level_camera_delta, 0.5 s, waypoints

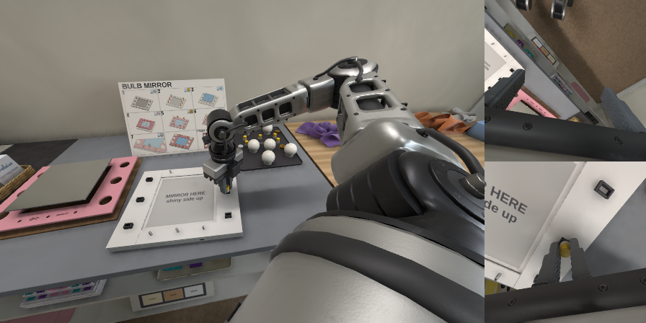R -49 379 336, 0 100 1, 62 0 79, 15. L -320 33 -62, 0 100 0, -68 0 -74, 110. Base. Head -48 39. Camera 429, 0 64 77, 100 0 0

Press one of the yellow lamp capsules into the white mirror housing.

R501498500500500500515 L500500500 B500500500
